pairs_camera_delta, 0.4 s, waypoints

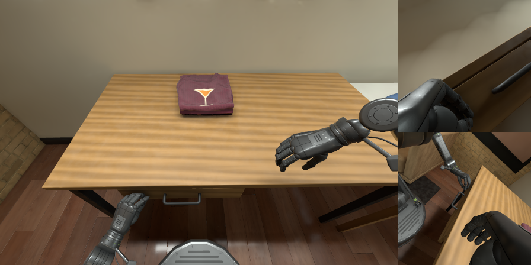R 284 103 484, 0 65 76, -100 0 0, 54, tips 15 12 125, 21 81 125, 4 81 126, -12 81 122, -28 83 109. L -216 268 650, 32 -24 92, -22 92 31, 0, tips 15 -41 124, 21 -52 126, 4 -49 124, -11 -46 119, -27 -52 109. Base. Head 0 46. Camera 1376, 0 -66 -75

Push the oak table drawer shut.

R: position x=+0 y=+0 z=+0 grip=+1 thumb thumb_x=+0 thumb_y=+0 thumb_z=-1 index index_x=+0 index_y=+0 index_z=+0 middle middle_x=-1 middle_y=+1 middle_z=-1 ring ring_x=+0 ring_y=+0 ring_z=+0 little little_x=+0 little_y=+0 little_z=+0 | L: position x=-3 y=+33 z=-35 rotation rx=-0.4 ry=+0.7 rz=+0.4 grip=+57 thumb thumb_x=+0 thumb_y=+33 thumb_z=+1 index index_x=+0 index_y=-30 index_z=+0 middle middle_x=+0 middle_y=-33 middle_z=+1 ring ring_x=-1 ring_y=-38 ring_z=+3 little little_x=-1 little_y=-34 little_z=+1 | base forward=+1 left=+0 turn_left=+0.0
